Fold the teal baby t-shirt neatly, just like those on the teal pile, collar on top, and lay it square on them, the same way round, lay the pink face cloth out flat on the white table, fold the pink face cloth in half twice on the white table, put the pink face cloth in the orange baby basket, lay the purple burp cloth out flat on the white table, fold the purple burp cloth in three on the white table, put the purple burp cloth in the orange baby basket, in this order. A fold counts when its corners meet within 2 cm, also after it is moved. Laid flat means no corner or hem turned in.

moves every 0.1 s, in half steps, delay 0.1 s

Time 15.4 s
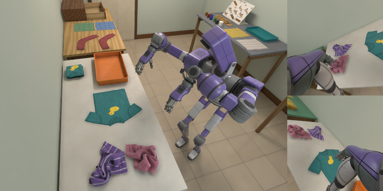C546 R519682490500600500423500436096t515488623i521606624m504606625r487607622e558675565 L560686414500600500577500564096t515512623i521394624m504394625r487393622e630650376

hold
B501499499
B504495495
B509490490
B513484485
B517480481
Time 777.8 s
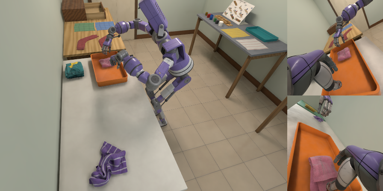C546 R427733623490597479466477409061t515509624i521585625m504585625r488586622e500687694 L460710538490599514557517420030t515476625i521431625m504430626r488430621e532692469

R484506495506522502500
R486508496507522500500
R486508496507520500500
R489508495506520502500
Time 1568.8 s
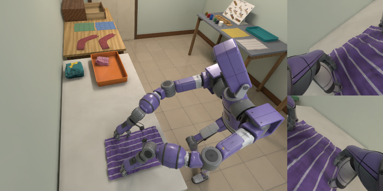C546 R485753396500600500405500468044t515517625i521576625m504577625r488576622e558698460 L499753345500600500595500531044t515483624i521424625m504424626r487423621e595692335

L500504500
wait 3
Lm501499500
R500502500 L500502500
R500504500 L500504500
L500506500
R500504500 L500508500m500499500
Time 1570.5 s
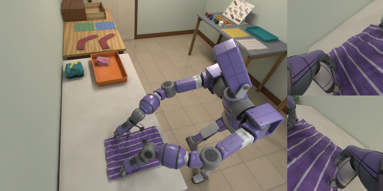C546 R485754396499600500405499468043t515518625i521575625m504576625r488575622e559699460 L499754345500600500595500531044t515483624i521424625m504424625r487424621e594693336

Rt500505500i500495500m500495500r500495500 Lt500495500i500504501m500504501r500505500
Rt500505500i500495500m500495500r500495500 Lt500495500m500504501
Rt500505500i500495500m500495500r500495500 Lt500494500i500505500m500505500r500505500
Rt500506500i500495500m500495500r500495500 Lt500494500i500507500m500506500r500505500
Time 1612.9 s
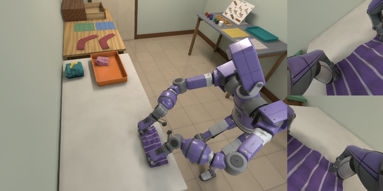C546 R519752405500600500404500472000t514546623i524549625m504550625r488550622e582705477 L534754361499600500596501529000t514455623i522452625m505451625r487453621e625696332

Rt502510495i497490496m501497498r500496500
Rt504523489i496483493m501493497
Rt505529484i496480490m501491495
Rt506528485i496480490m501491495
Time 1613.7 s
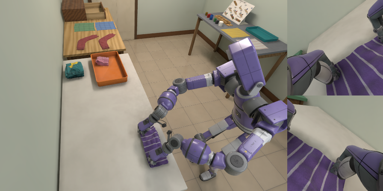C546 R519754404500600500404500472000t512549621i521547624m503550625r488547622e582705476 L534754361499600500596501529000t514455623i522452625m505451625r487453621e625696332

Rm502490495
R500502500 L500502500
hold
L500504500
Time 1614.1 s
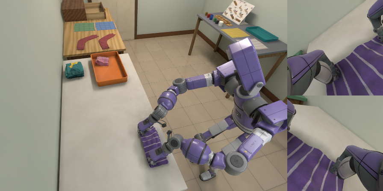C546 R519754404499600500404499472000t513548621i521547624m506551626r488547622e582705476 L535754361499600500596501529000t514455623i522452625m505451625r487453621e625697332

hold
L500504500
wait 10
R501500503
R501500506 L500502500
R503500509
R502500511
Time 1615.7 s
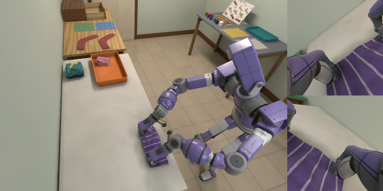C546 R519754405500600500404499472000t513549621i521547624m506551626r488547622e582705477 L535754361499600500596501529000t514455623i522452625m505451624r487453621e625697332

R501502513499500497500 L500504500499502497500
R501502513
R502502511
hold
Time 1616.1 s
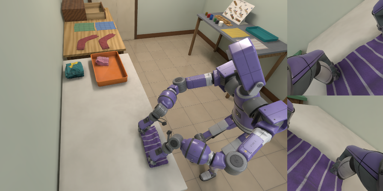C546 R520754408501600499404500472000t513549621i521547624m506551626r488547622e582705479 L534754361500600500596500528000t514455623i522452625m505451624r487453621e624696332

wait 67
R500500500
R500492500
R500484500
R500474500502500501500
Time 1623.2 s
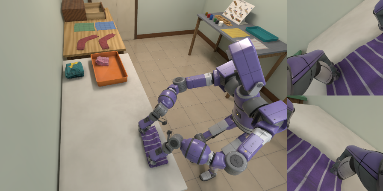C546 R520753408501600500404501472000t513549621i521547624m506551626r488547622e582705480 L534754361500600500596500528000t514455623i522452625m505451624r487453621e624696332

R500472500
R503476502
R511486505
R524490511
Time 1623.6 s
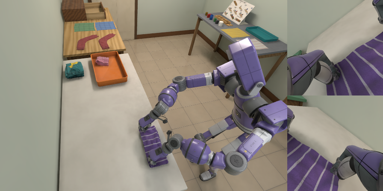C546 R520748408500600500404500472000t513549621i521547624m506551626r488547622e582703481 L534754361500600500596500528000t514455623i522452625m505451624r487453621e624696332

R537494517t504516492i499490495m498493496r500504500
R545494522t502509495i500494497m498495497
R548496522t501502499i499499500m498498499
R542498520t500495501i498504502m499500500
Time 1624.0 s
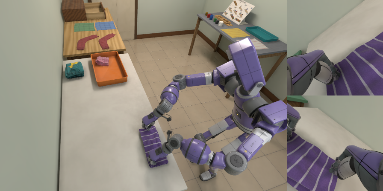C546 R527746411500600500404500472000t514549621i525545624m504550625r488549622e583704487 L534754361500600500596500528000t514455623i522452625m505451624r487453621e624696332

R537502517t500495501e506498530
R526506512
R517512506
R508526505t500497501i501502501
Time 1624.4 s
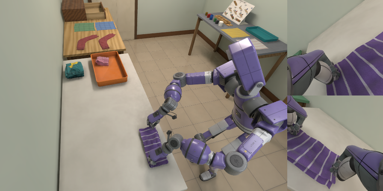C546 R535746415500600500404500472000t512546621i523548625m502551625r488551622e585704493 L534754361500600500596500528000t514455623i522452625m505451624r487453621e624697332

R505532503
R502532501t500497500
R500522500t501502499i499496499m501498500r500496500
R500512500t503514493i498489495m501495497
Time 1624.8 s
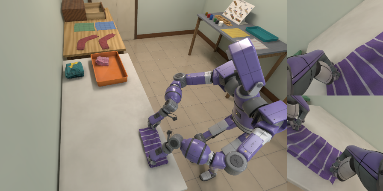C546 R536752416500600500404500472000t513546621i523549625m502551625r488551622e586707494 L534754361500600500596500528000t514455623i522452625m505451624r487453621e624697332

Rt505525487i497483491m502491495
R500502500t505525487i496486493
hold
Ri499486493m502490495
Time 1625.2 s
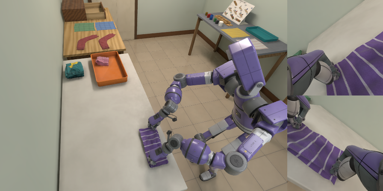C546 R537753416500600500404500472000t512550620i520544623m503551625r488547622e586707494 L534754361500600500596500528000t514455623i522452625m505451624r487453621e624697332

Rt507523488
Ri499485492m502489494
hold
Rt507523488
R500502500
R500504500
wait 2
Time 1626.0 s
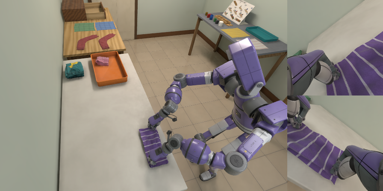C546 R537754416500600500404500472000t512550621i521544623m503552625r488547622e586707494 L534754361500600500596500528000t514455623i522452625m505451624r487453621e624697332

R498504499
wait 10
R500492500t506520489i498487493m502490495r500501500 L500494500t505475487i497518491m500507496r500499500
R501482498t505507496i500500499m501496497r500505500 L501482498t503487494i498506497m500501498r500495500
R501470498499500502500t503492502i501508501m501502499r500510501 L501468498500498500500t501502500i500496499m499494500r500492500
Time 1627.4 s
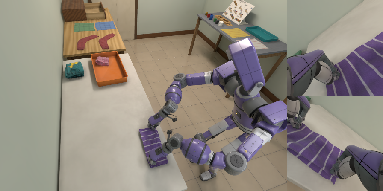C546 R536753416500600501404500472000t512550621i521544623m504552626r488547622e586707494 L535753361500600500596500528000t514455623i522451625m505451625r487453621e624696332

R501460498t502486504i500511503m500504500r500510500 L503460499t501508502i500492501m499492501r500492500
R499454502i500511502r500506500 L504454501i500493501r500494500
R496452502 L508452498501500503500i500497500
R493452503499500502500 L518450495i500500499
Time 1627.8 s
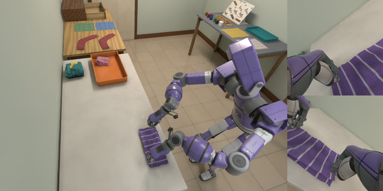C546 R536745416500600500404500472000t511549620i521548623m503557626r488557622e585705494 L535745361500600500596500529004t515462624i521442626m504443625r487444621e625693330

R493452503t503487504 L526452493t500501500e519474474
R491454506i501510503 L536454492499500502500
R487456508499500502500i501509503 L542458491
R487466508 L542464491499500502500
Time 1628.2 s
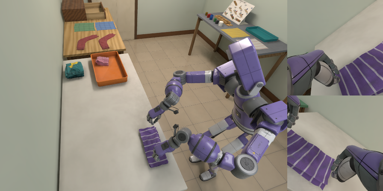C546 R535735417498600499404498472003t513538624i521556625m504557626r488557622e584700495 L541735359498600499596502529005t515463625i522443625m504443626r487443621e628689325

R489470510501500503500e496480507 L540470493
R489476510501500503500 L535478494
R493484507t501500500i499499500 L525486495500500500500
L512492496
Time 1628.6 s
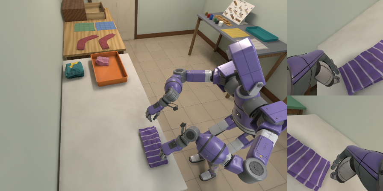C546 R532729419497600499404497472006t514536624i522558626m504557626r488557622e583697496 L549729358497600499596503529005t515463625i522443625m504443626r487443621e634686320

L504498498
hold
hold
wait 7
R497502498t500495501i500506500m500506500r500506500
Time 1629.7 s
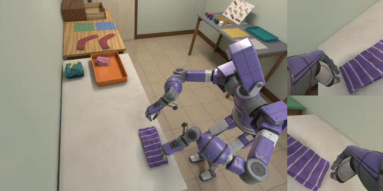C546 R532729419497600499404497472005t515537624i521557626m504557626r488557622e583696496 L550729358497600499596503529005t515463625i522443625m504443626r487443621e635686319

R494506494t500489501i500511500m500511500r500512500
R493514493t500484500i500516500m500515499r500516500
R491518492t500482500i500517500m501516500r500517500
R489522488499500497500t500482500i500518500m500518500r500513500
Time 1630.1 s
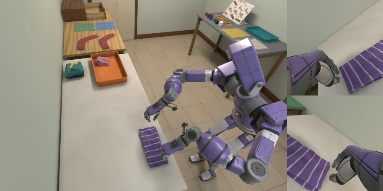C546 R531730418497600499404497472025t515527625i521567626m504567626r488568622e583697495 L550729358497600499596503529005t515463625i522443625m504443626r487443621e635686319

R487524487t500482500i500518500m500517500r500514500
R489526488m500513500r500513500
R489528491501500498500
R490528489
